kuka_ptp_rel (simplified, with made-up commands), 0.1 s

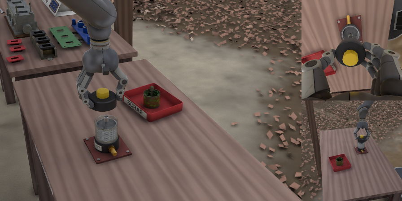R joints 27 44 36 97 -48 58 -159, 633 -10 181, 0 0 -100, -97 25 0, 83, tips 0 -57 176, 30 39 178, 0 49 178, -30 40 178. Torso joints 865. Base. Camera 236 -1062 821, 42 76 -50, 88 -47 3

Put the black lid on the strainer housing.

PTP_REL {A1 1.65, A2 0.77, A3 0.22, A4 -0.20, A5 -0.55, A6 -0.08, A7 -4.26}
GRIP(67.7)
